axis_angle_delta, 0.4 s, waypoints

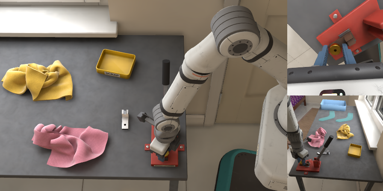R 457 161 43, 0 0 -100, -30 -95 0, 34. Camera 325 853 1426, 15 -54 -83, -97 -24 -2

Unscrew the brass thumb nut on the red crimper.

position: -0.1 0.0 0.0; rotation: 0.00 0.00 -1.00 51.9
